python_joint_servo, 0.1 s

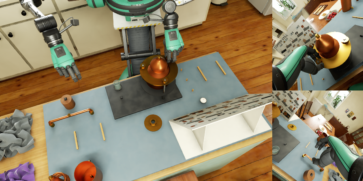R joints 127 86 -111 118 89 -55 13, 477 -296 254, 14 5 -99, 92 37 14, 37, tips 15 21 124, 24 73 125, 6 72 125, -10 40 66, -21 39 59. L joints 127 51 -116 139 66 -77 96, 390 119 189, 1 1 -100, -100 -9 -1, 14, tips 24 -33 123, 23 -65 125, 4 -60 124, -10 -41 57, -21 -40 52. Torso joints 312. Base. Camera 999 -45 929, -52 -1 -85, 9 99 -7
right.servo_j([2.211, 1.501, -1.933, 2.066, 1.547, -0.967, 0.219])
right.gripper.move(0.037)
right.move_thumb(0.015, 0.021, 0.124)
right.move_index(0.024, 0.073, 0.125)
right.move_middle(0.006, 0.072, 0.125)
right.move_ring(-0.010, 0.040, 0.066)
right.move_little(-0.021, 0.039, 0.059)
left.servo_j([2.222, 0.892, -2.027, 2.419, 1.159, -1.339, 1.668])
left.gripper.move(0.014)
left.move_thumb(0.024, -0.033, 0.123)
left.move_index(0.023, -0.065, 0.125)
left.move_middle(0.004, -0.060, 0.124)
left.move_ring(-0.010, -0.041, 0.057)
left.move_little(-0.021, -0.040, 0.052)
torso.move(0.312)
base.move(0.000, 0.000, 0.000)

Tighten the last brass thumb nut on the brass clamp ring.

right.servo_j([2.211, 1.503, -1.933, 2.066, 1.548, -0.966, 0.216])
right.move_index(0.023, 0.072, 0.126)
right.move_middle(0.007, 0.072, 0.125)
right.move_little(-0.021, 0.040, 0.059)
left.servo_j([2.222, 0.890, -2.024, 2.419, 1.159, -1.336, 1.669])
left.gripper.move(0.000)
left.move_thumb(0.012, -0.055, 0.114)
left.move_index(0.022, -0.051, 0.121)
left.move_middle(0.005, -0.051, 0.120)
left.move_little(-0.021, -0.040, 0.051)
